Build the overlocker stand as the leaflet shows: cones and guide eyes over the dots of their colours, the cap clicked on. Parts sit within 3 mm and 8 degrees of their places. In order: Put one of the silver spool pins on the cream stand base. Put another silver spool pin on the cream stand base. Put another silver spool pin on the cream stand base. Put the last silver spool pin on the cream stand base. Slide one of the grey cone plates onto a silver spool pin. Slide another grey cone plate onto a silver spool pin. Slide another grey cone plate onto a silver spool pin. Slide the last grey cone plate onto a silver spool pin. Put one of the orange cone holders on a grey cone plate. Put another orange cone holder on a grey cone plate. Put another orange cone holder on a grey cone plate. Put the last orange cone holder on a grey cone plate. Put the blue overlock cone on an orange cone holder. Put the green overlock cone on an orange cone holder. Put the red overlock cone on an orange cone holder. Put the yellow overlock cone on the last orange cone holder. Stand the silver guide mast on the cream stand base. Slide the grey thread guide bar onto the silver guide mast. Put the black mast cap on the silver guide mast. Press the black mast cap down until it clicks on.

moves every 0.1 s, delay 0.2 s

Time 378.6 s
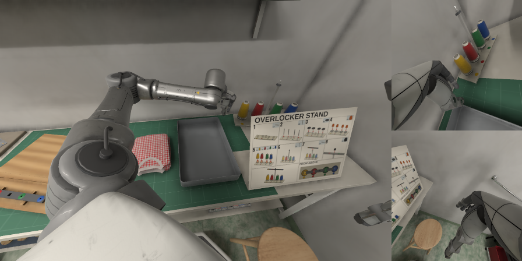C545 R579559259500600500599500490104t509490633i525612635m507613635r489613631e618480215 L542606389503600504435506424013t515470634i516429635m507454579r489457571e434560362

B499501502
B494503509
B487506519
B479509530
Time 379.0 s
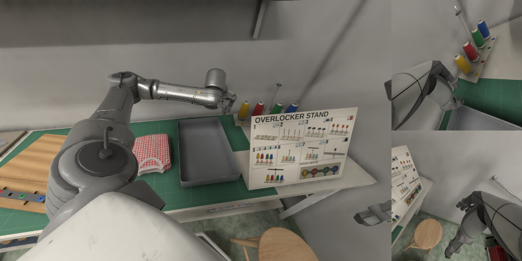C545 R579559259500600500599500490104t509490633i525612635m507613635r489613631e617480215 L542606389503600504435505424013t515470634i516429635m507454579r489457571e433560361

B472511541
B465514551
B460516560
B455518567
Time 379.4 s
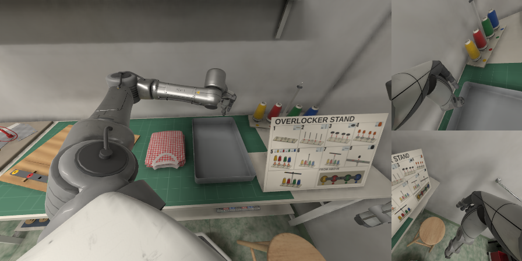C545 R579559259500600500599500490104t509490633i525612635m507613635r489613631e617480214 L542606389503600504435505424013t515470634i516429635m507454579r489457571e433560361

B450519573
B447521578
B445521581
B443521583
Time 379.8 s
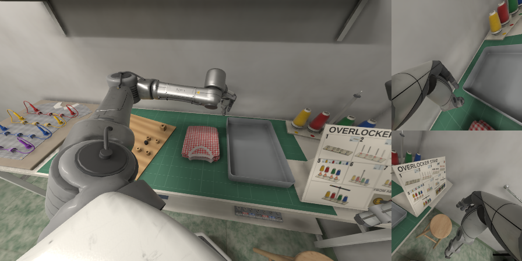C545 R579559259500600500599500490104t509490633i525612635m507613635r489613631e617480214 L542606389503600504435505424013t515470634i516429635m507454579r489457571e433560361

B443521583
B444521582
B447520579
B450519574
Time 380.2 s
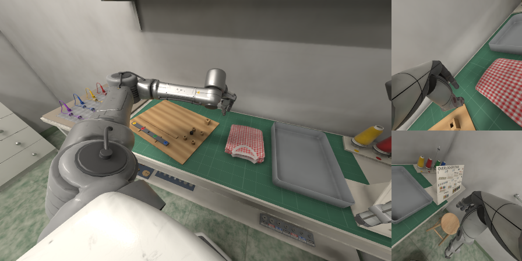C545 R579559259500600500599500490104t509490633i525612635m507613635r489613631e618480214 L542606389504600504435506424013t515470634i516429635m507454579r489457571e434560361

B454518568
B459517560
B465515552
B471512543
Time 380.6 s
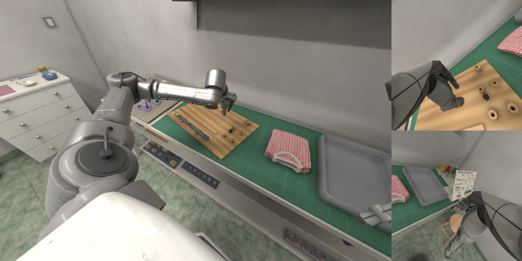C545 R579559259500600500599500490104t509490633i525612635m507613635r489613631e618480215 L542606389504600504435506424013t515470634i516429635m507454579r489457571e435560362

B478509533
B486506521
B494503510
hold
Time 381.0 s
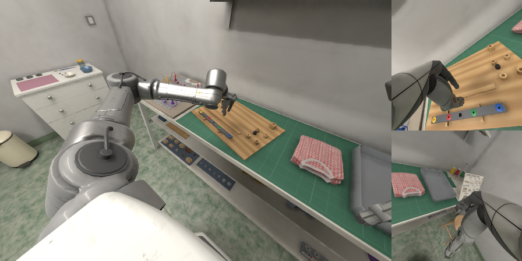C545 R580559259500600500599500490104t509490633i525612635m507613635r489613631e620480214 L543606389504600504435506424013t515470634i516429635m507454579r489457571e437560363

hold
hold
hold
hold
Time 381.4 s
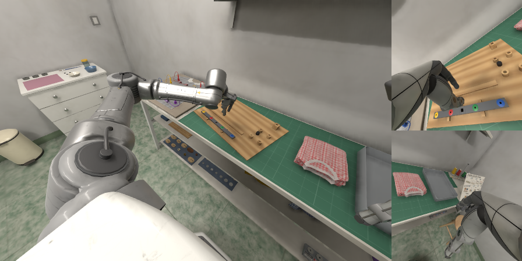C545 R579559259500600500599500490104t509490633i525612635m507613635r489613631e617480215 L542606389503600504435505424013t515470634i516429635m507454579r489457571e434560361

Lt500502500i500496501m499500503
R501500499 Lt498513502i501486502m499499517
Lt495527502i504472502m498480542
Lt495531500i508466499m499447550
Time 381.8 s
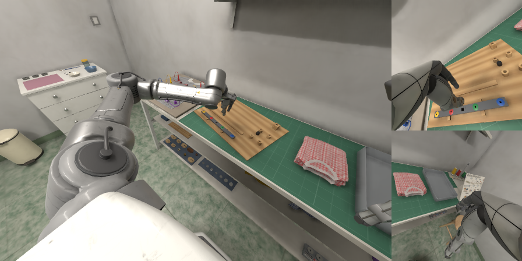C545 R579559259500600500599500490104t509490633i525612635m507613635r489613631e618480215 L542606389504600504435506424019t515474635i517423637m507454585r489457571e434560362

Lt496527496i507475497m500438535
Li505487497m502460514
Lt499507498m502479501
hold
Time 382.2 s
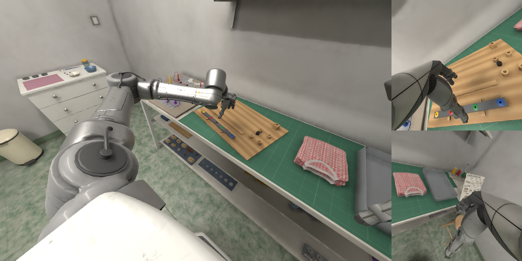C545 R579559259500600500599500490104t509490633i525612635m507613635r489613631e618480215 L542606389503600504435506424099t509508633i524392636m506395636r489457571e434560362

Lt500500501i501497499m500500499
L498495501t501496501i501501500m500507500
L495490503t501493501i501504500m500511500
L492491505500503500500t502490501i500507499m500511500
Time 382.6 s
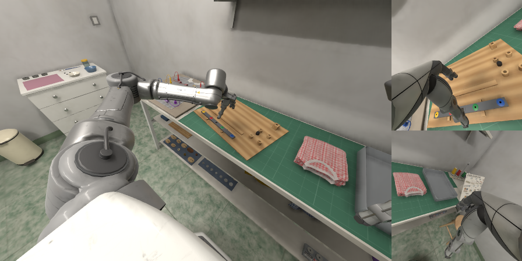C545 R579559259500600500599500490104t509490633i525612635m507613635r489613631e617480215 L542606389503600504435505424101t509509633i525392636m507392635r489457571e434560362

L490497506499508501500t501492500m500511500
L489504507498512502500m500511500
L488507508498515502500t501497499i500503499m500511500
L488510508498515502500t501494500i500507500m500511500
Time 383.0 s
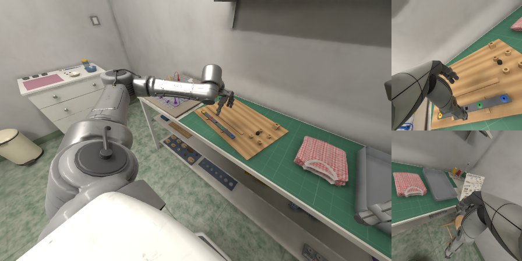C545 R579559259500600500599500490104t509490633i525612635m507613635r489613631e618480215 L538605392502600503428503431079t511498634i525400636m507406635r489457571e430557360

L489514508499513502500t501491500i500510500m500511500
L491523506499508501500t502490500i500511500m500505500
L493532504t502490500i500511500m500504500
L495533503t502490500i500511500m500502500
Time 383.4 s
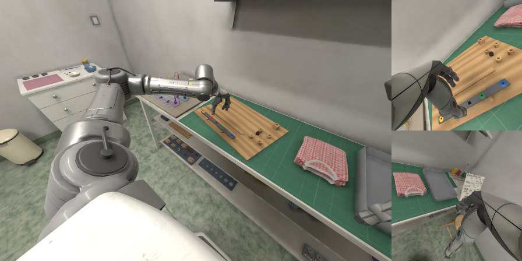C545 R579559259500600500599500490104t509490633i525612635m507613635r489613631e618480215 L533611396500600500417500445059t512490634i525410636m507419635r489457571e426557359

L497530501t502491500i500505500
L499519499t501497500i500504500
L500508498t501497500
Lt500497499i500503499m500502499
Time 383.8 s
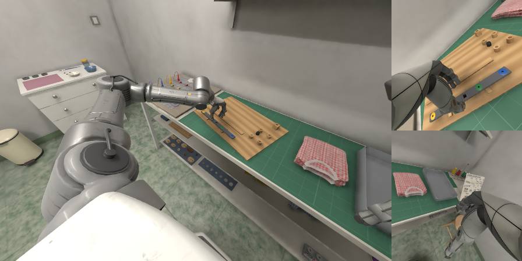C545 R579559259500600500599500490104t509490633i525612635m507613635r489613631e618480215 L532624397500600500417500445043t514479634i525419636m507421635r489457571e426563358

Lt500500499i500501500m500501500
L500499499t500499500i500501500
Lt500494500i500503500m500502500r500500499
Lt501489499i500506499m500505499r500500497
L501502499t500501500i500499500m500499500r500499500
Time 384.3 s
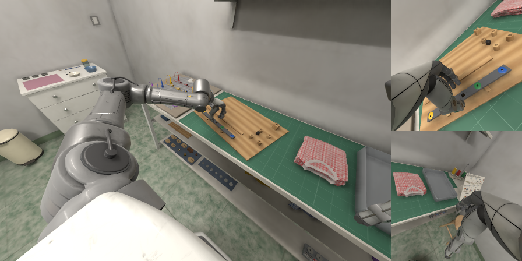C545 R579559259500600500599500490104t509490633i525612635m507613635r489613631e618480215 L532624397500600500417500445040t514478634i525422635m507422635r489457571e426564358

L501506499r500500501
L501512500t499506501
L501515500t500501500i500501500m500501500
L501514500501500500500t501496500i500504500m500505500e505507501
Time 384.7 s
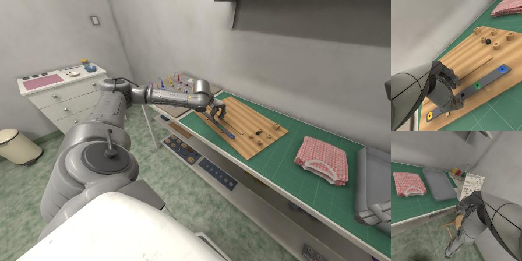C545 R579559259500600500599500490104t509490633i525612635m507613635r489613631e618480215 L532626397500600500417500445036t514475634i525423635m507423635r489456571e426564358

L501511499t501495500
L501506498i500504500m500505500
L500502498t500497500i500504500m500505500
Lt500497500i500504500m500505500
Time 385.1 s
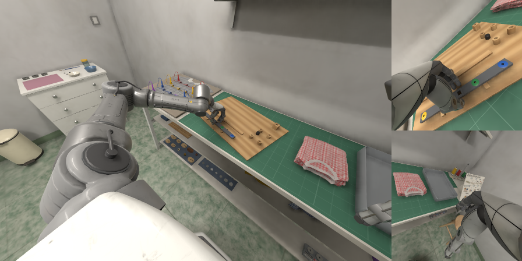C545 R579559259500600500599500490104t509490633i525612635m507613635r489613631e618480215 L533632397500600500417500445031t515473634i525426635m507426635r489457571e427568358

Li500504500m500505500
Lt500497500i500504500m500505500
Lt500500501i500505500m500501500
Lt500501500i500505500m500499500
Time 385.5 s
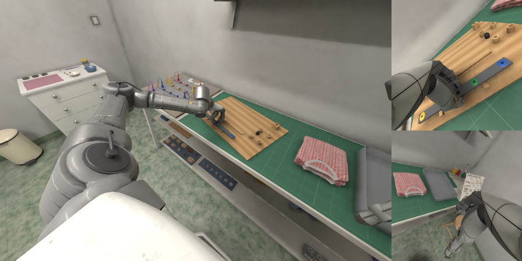C545 R579559259500600500599500490104t509490633i525612635m507613635r489613631e618480215 L533633397500600500417500445023t515470634i525431635m507432635r489457571e427568358

Lt500499500i501500500m500501500
Lt501491498i500502499m500505499r500500499
Lt502483496i499505498m500508497r500500497
Lt502478494i498509497m499510496
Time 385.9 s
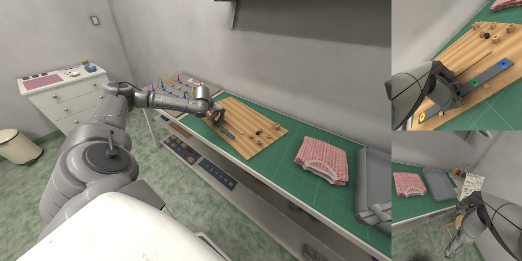C545 R579559259500600500599500490104t509490633i525612635m507613635r489613631e618480215 L532632397500600500417500445023t515471634i526433636m507433636r489457571e427568358

Lt502480494r500500497
L500498499t502480494i498510497m499511496r500500497
L501492499t502480494r500500497
L503484498t502480494m500511495r500500497
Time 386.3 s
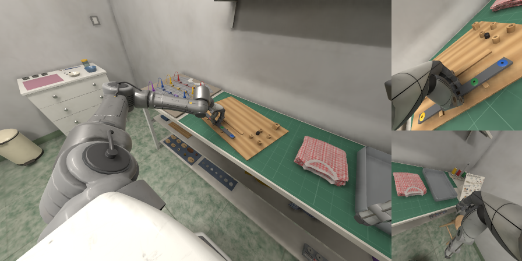C545 R579559259500600500599500490104t509490633i525612635m507613635r489613631e618480215 L532633397500600500417500445019t515468634i525433635m506433636r489457568e427568358

L510475496500498500500t502480494i499510497r500499497
L518468493500496500500t502480494r500499497
L528464491500492500500t502480494r500499497
L535464489500487501500t502480494r500499498
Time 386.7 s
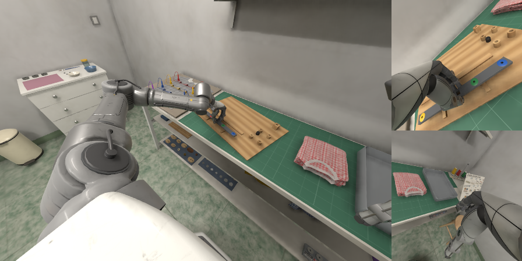C545 R579559259500600500599500490104t509490633i525612635m507613635r489613631e618480215 L535626397500600500418500443019t515469634i525434635m507434635r489456564e429565360

L539465488500485501500t502480494
L541465487500484500500t502480494r500498499
L541466487501484500500t502480494e549494508
L541467487501484500500t502480494e553491506
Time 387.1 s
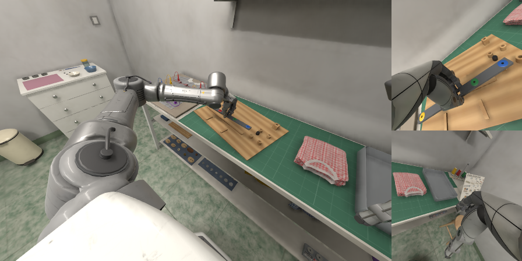C545 R579559259500600500599500490104t509490633i525612635m507613635r489613631e617480215 L549611393500600500429500429019t515469634i526434635m507434635r489455561e445564364

L542468487501484500500t502480494e556491503
L542469486500483500500t502480494m499510496e560488500
L542469486500483500500t502480494
L542469486501484500500t502480494
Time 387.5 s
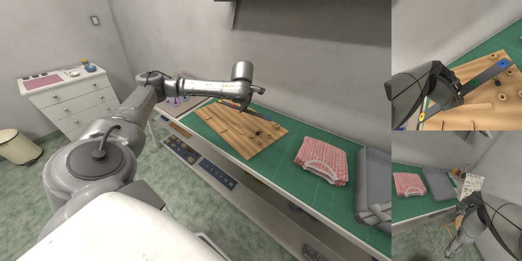C545 R579559259500600500599500490104t509490633i525612635m507613635r489613631e617480215 L567598388500600500448500415019t515469634i526434635m507434635r489453560e467559365

L542469487501484500500t501480494
L541469487501484500500t501480494
L538473488501485500500t501480494
L533479489501487500500t501480494
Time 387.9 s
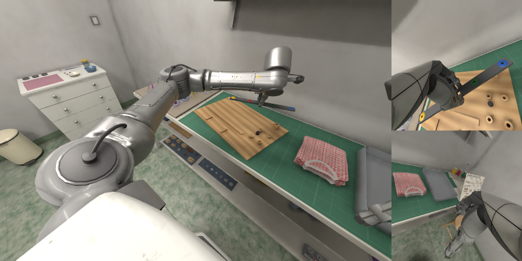C545 R579559259500600500599500490104t509490633i525612635m507613635r489613631e617480215 L584586383500600500470500405019t515469634i526434635m507434636r489453560e491553361

L524489492500491500500t501480494
L515498495t501480494
L507502498t501480494
L502501499t501480494
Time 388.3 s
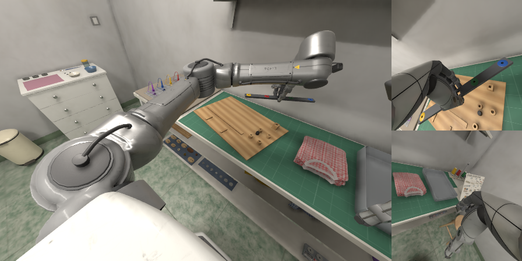C545 R579559259500600500599500490104t509490633i525612635m507613635r489613631e617480215 L597579380499600500486500401019t515469634i526434635m507434636r489453560e506549355

Lt501480494
Lt501480494
Lt501480494
Lt501480494
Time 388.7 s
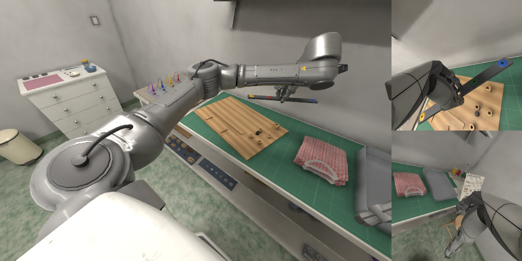C545 R579559259500600500599500490104t509490633i525612635m507613635r489613631e617480215 L598580379499600500486500401019t515469634i526434635m507434636r489453560e507549354

L498499500t501480494
Lt501480494
L498499500t501480494
Lt501480494e500498500
Lt501480494
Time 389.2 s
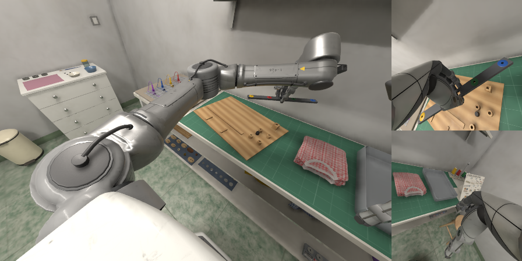C545 R579559259500600500599500490104t509490633i525612635m507613635r489613631e617480215 L598580379500600500486500401019t515469634i526434635m507434636r489453560e507549354

Lt501480494
Lt501480494 B501500499
Lt501480494 B505498492
Lt501480494 B511494482
